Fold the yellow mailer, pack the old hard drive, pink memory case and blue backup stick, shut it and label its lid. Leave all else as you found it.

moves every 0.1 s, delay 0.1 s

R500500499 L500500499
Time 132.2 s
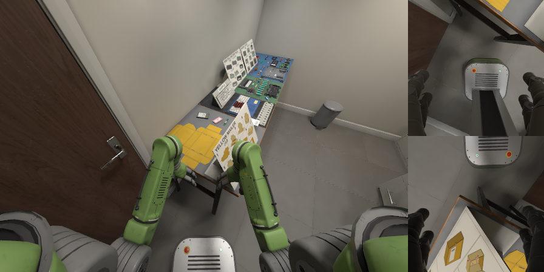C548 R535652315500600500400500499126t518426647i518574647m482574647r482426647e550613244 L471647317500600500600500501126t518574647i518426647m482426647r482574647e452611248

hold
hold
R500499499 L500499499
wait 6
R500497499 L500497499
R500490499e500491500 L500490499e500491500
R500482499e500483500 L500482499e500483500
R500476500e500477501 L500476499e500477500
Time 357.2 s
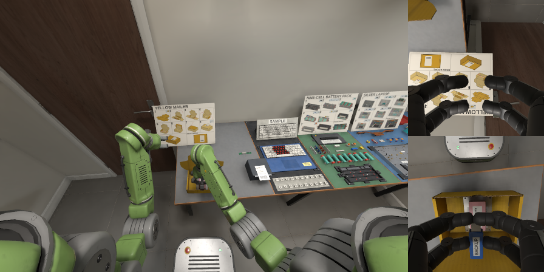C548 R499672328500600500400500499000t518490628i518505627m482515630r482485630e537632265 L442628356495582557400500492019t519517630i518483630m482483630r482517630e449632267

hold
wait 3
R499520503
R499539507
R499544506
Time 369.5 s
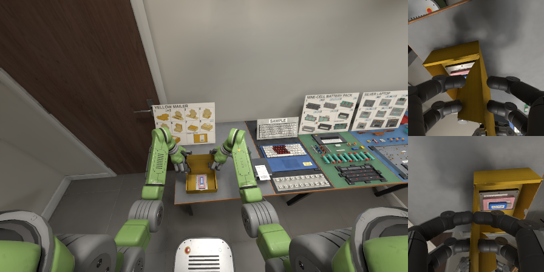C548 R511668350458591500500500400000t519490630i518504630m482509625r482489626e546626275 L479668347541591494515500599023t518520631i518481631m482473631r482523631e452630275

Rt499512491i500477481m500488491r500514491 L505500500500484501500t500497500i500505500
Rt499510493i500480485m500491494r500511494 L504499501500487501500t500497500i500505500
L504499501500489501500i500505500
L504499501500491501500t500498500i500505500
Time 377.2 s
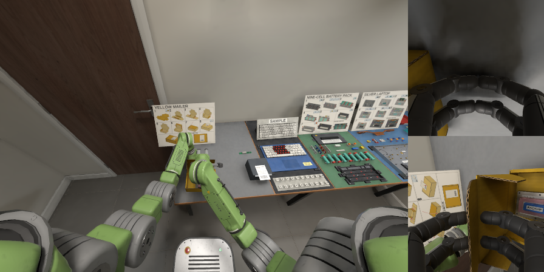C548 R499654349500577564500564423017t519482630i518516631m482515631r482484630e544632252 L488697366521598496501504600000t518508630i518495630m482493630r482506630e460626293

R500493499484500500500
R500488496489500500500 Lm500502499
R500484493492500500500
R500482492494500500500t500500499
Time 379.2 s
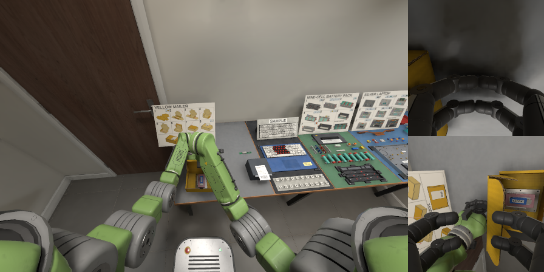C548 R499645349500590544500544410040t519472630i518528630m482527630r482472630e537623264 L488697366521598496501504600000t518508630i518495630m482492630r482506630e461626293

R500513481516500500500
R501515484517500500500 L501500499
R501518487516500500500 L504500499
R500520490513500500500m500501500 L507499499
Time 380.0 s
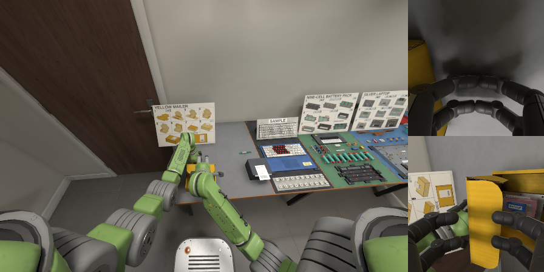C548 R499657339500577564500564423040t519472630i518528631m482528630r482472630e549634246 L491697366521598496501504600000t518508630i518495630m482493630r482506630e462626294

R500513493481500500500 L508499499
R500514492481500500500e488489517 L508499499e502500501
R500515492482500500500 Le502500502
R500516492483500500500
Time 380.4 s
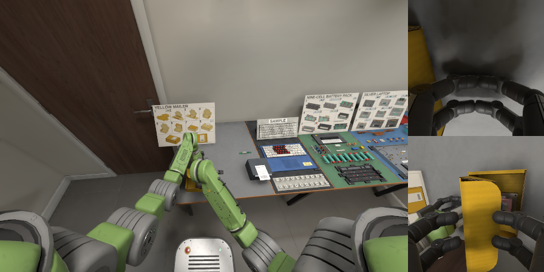C548 R499664335500591541500541409040t519472630i518528631m482528631r482472630e544631252 L495697366521598496501504600000t518508630i518495630m482493630r482506630e464626294

R500516494487500500500 L500499499m500503499
R500517494492500500500
R500517495
R500517495501500500500m500499500
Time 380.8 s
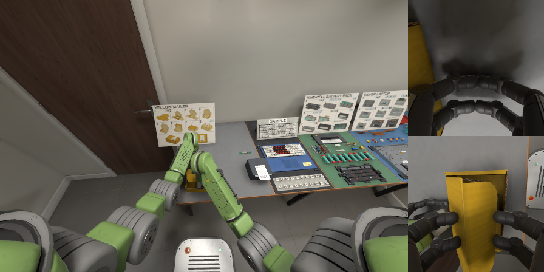C548 R499671332500597523500523403042t519471630i518530631m482530631r482472630e542629256 L495697366521598496501504600000t518508630i518495630m482493630r482506630e464626294

R500517496507500500500t500501500i500498499
R500518497512500500500m500498499
R500517496512500500500t499501501m500497499
R500514494509499501500i500497499
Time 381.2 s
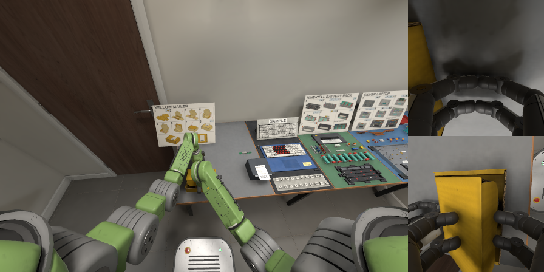C548 R499680331501594533500533406042t519472630i518530631m482530631r482472630e546634249 L495697366521598496501503600000t518508630i518495630m482493630r482506630e464626294

R500509489m500497499
R500504486501500500500
R500501489 Lm500502499
Rt500502500i500500501m500500501
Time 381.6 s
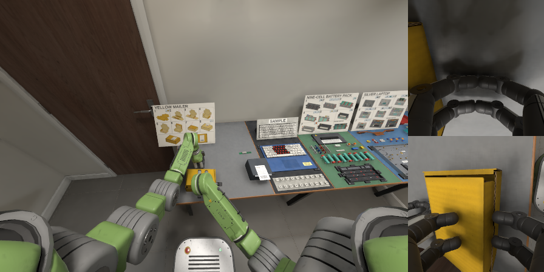C548 R499683327500592538500538408040t518471631i518528630m482527630r482472630e549635245 L495697366521598496501504600000t518508630i518495630m482493630r482506630e464626294

Ri500501500m500501500
Ri500501500m500501500
Rt501501499 Li500502499
R500501498
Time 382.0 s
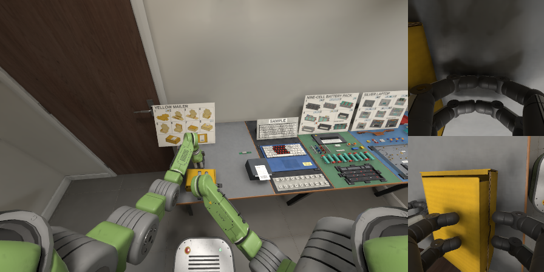C548 R499683326500593538500538407040t518472631i518528630m482528630r482472630e550635245 L495697366521598496501504600000t518508630i518495630m482493630r482506630e464626294

R500503495499500500500
R500506491498500500500
R500508490498500500500
R500509491498500500500
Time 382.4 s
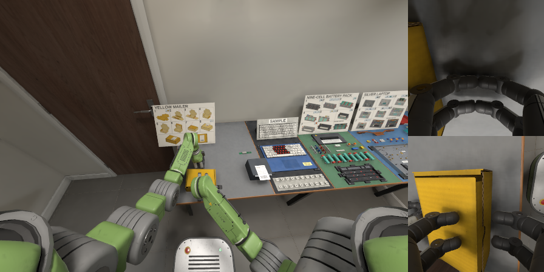C548 R499685324500593536500536407040t519472631i518528630m482528630r482472630e550635244 L495697366521598496501504600000t518508630i518495630m482493630r482506630e464626294

R500510494
R500511496
R500507497
hold
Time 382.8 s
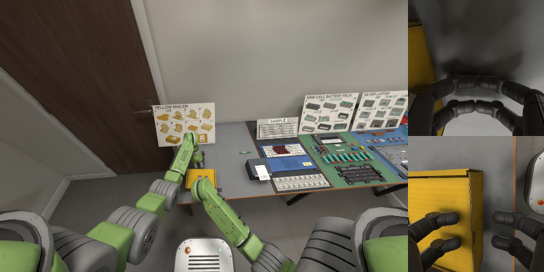C548 R499689322500594535500535406039t519473630i518528630m482528630r482472630e551635243 L495697366521598496501504600000t518508630i518495630m482493630r482506630e464626294

R500502498499500500500
Rt499500501r500501501
R500499499 L498497501
R500480499 L488483510
R500463499 L478469518
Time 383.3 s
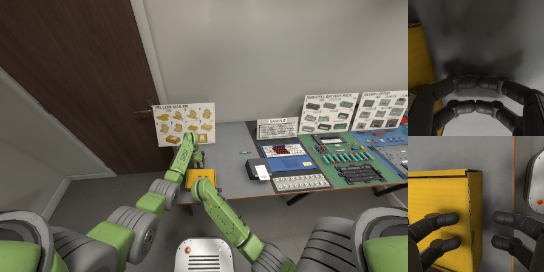C548 R499688322500594534500534406040t518472631i518528630m482528630r482472631e551635243 L494696367521598496501504600000t518508630i518495630m482493630r482506630e463626294

R499470499 L483476514
Rt501500500 L494490504
R500497499 L500499498
Lm500501499
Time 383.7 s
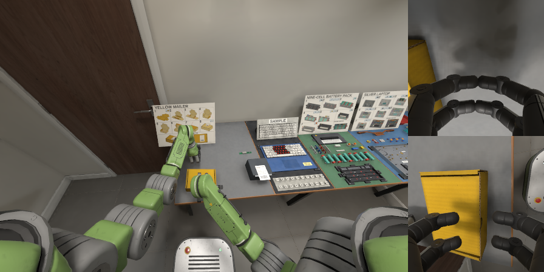C548 R499678322500594534500534406040t518472631i518528630m482528630r482472631e551633244 L489688371521598496501504600000t518508630i518495630m482493630r482506630e462622298

hold
hold
Rt500498501i500502502m500502502r500498501
Rt500490508i500511510m500511510r500488509 Lm500502499
Rt500475515i500528516m500528516r500472516
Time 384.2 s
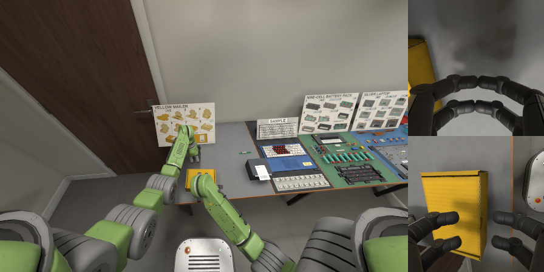C548 R499678322500594534500534406041t519472631i518528631m482528631r482472631e550633244 L489689371521598496501504600000t518508630i518495630m482492630r482506630e461622298

Rt500465514i500534514m500534514r500465514
Rt500470507i500529506m500529506r500471506
Rt500481500i500519500m500520500r500480500
Rt499490498i500510499m500510499r500490499
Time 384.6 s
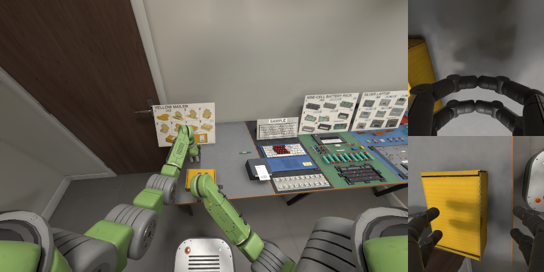C548 R499678322500594534500534406118t519433648i518567647m482567647r482433647e550633244 L489689371521598496501504600000t518508630i518495630m482493630r482506630e461622298

hold
hold
hold
R506492505504500500500t500506500i500497500m500497500r500503500 L494478497501493499500m500503499
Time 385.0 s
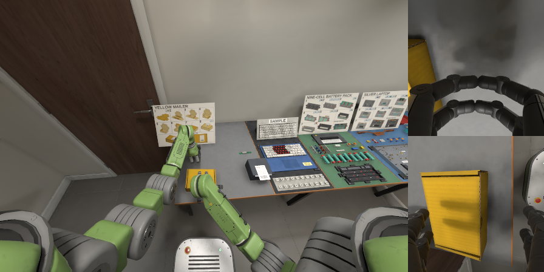C548 R499678322500594534500534406126t518426646i518574646m482574646r482426646e550633244 L489689371521598496501504600000t518508630i518495630m482493630r482506630e461622298

R513485510508500500500t500513500i500491500m500491500r500509500 L487457495503486498500
R516482511510500500500t500513500i500488500m500488500r500512500 L485448493504483497500
R516483511510500500500t500509500i500489500m500489500r500511500 L485448492503483497500
R517485512510500500500t500506500i500489500m500489500r500511500 L485448494503483497500
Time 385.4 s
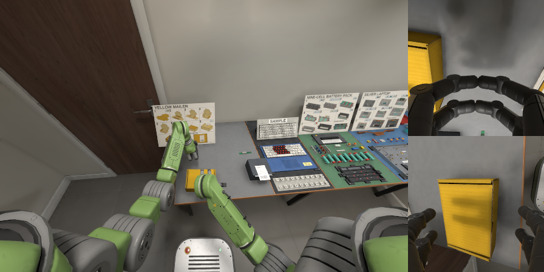C548 R503673325500590543500543410111t518438646i518565647m482565647r482435647e553633241 L485674370523597504484500599000t518508630i518495630m482493630r482506630e459625292

R517487514510500500500i500489500m500489500r500511500 L485449495503483497500
R518488515511500500500t500504500i500489500m500489500r500511500 L485449495503482497500
R518490514511500500500t500505500i500489500m500489500r500511500 L483450494503481497500
R519493514510500499500t500507500i500489500m500489500r500512500 L479456491504477496500
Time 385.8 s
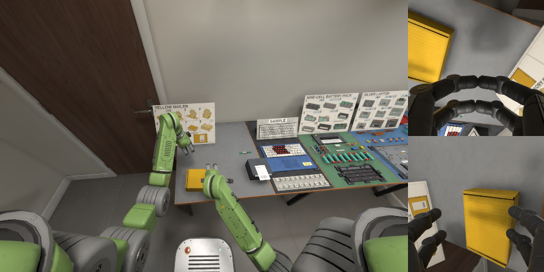C548 R511667332499583556500556417091t518444647i518552647m482552647r482448647e556633237 L478653368525595516459496591000t518508630i518495630m482493630r482506630e456624288

R519494515510500499500t500508500i500489500m500488500r500512500 L473464489505473495500
R520495515511500500500t500509500i500488500m500488500r500512500 L470474488506471495500
R520497515511500500500t500509500i500488500m500488500r500512500 L468481487506470495500
R520498516511500500500t500508500i500488500m500488500r500512500 L468486487506470495500
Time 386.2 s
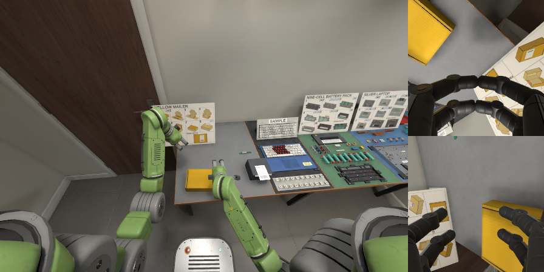C548 R519664340499574567501567426068t518454647i518539647m482538647r482462647e557634232 L468637365523592533428493569000t518508630i518495630m482493630r482506630e452626283

R520498516511500500500t500509500i500488500m500488500r500512500 L468488488506469495500
R521497516510500500500t500512500i500493500m500494500r500505500 L469488488506469495500
R521497516510500500500t500512500i500494500m500494500r500506500 L469487488506470496500
R520498516511500500500t500512500i500496500 L469488488506470496500
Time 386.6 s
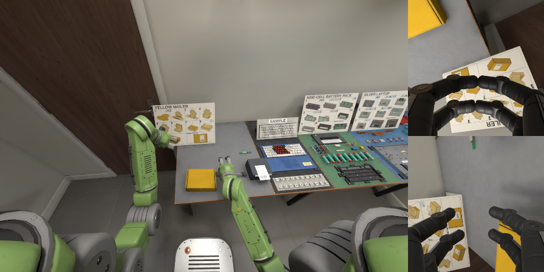C548 R528663347499563577501577437043t518466647i518525647m482525647r482475647e557635228 L454631360511586549405495530000t518508630i518495630m482493630r482506630e450631274

R519498515510500500500t500501500i500494499m500494499r500506499 L471489489506472496500
R512498509506501500500t500505498i500488496m500488496r500512496 L482493493503482497500
Rt500504500i500499500m500499500r500501500 L493497497
Rt500506499i500496499m500496499r500504499
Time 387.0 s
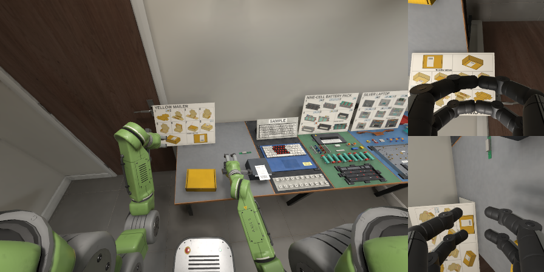C548 R535662354499553585500585447027t518475646i518518646m482518646r482482646e554636226 L442627357496582557400500493000t518508630i518495630m482493630r482506630e449633270

Rt500499501i500506502m500506502r500494502
Rt500500501i500504501r500496501 Lm500502499
hold
L501500498
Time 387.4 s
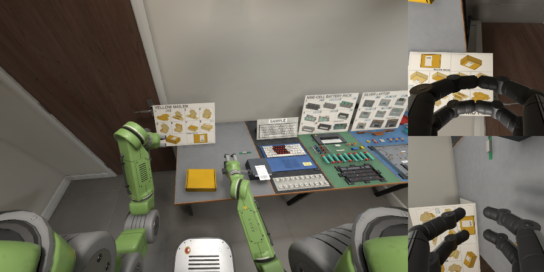C548 R535662354499553585500585447025t518478646i518519646m482519646r482481646e555636226 L442627356496582557400500492000t518508630i518495630m482493630r482506630e449633270

R500499498 L501500498
hold
hold
hold
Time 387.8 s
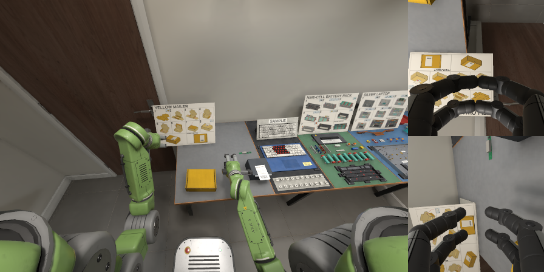C548 R535662353499553585500585447025t518479647i518520647m482521647r482480646e555636226 L442627356496582557400500492000t518508630i518495630m482493630r482506630e449633270

B498498500
B494491502
B488481504
B481471506
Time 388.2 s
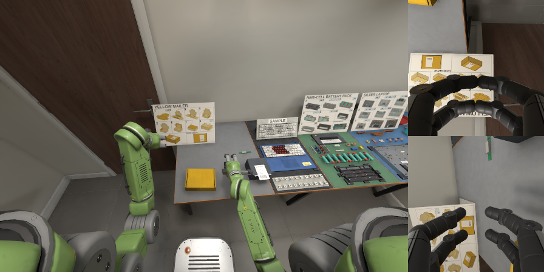C549 R536662353500553585501585447025t518479647i518520647m482521647r482479646e556636225 L443628356496583556400501492000t518508630i518495630m482493630r482506630e450633270

B474463508
B470456510
B467450511
B465446511
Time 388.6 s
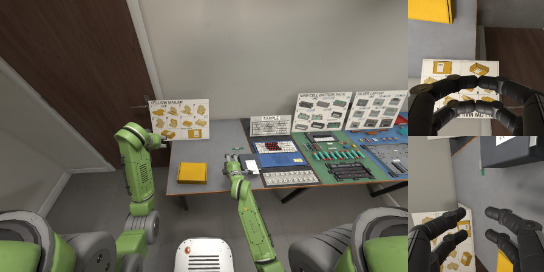C548 R536662353499553585500585447025t518479647i518520647m482521647r482479646e552636227 L443627356496582557400500492000t518508630i518495630m482493630r482506630e447633272

B463445512
B464446512
B466449511
B469453510
